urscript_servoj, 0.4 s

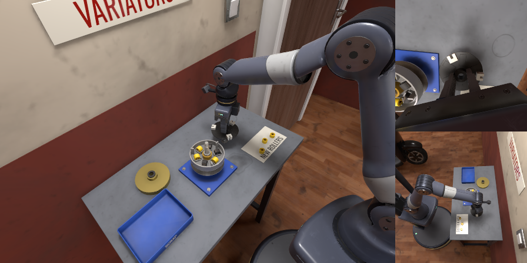R joints -12 41 73 0 66 -25, 559 110 81, 0 0 -100, 60 -80 0, 27. Torso joints 467. Camera 108 459 631, 63 -32 -71, -51 -86 -6
servoj([-0.2156, 0.7098, 1.2776, 0.0023, 1.1524, -0.4318])
rq_move(192)
set_torso([0.467])

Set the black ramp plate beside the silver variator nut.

servoj([-0.2121, 0.7633, 1.3081, 0.0021, 1.0679, -0.4358])
rq_move(214)
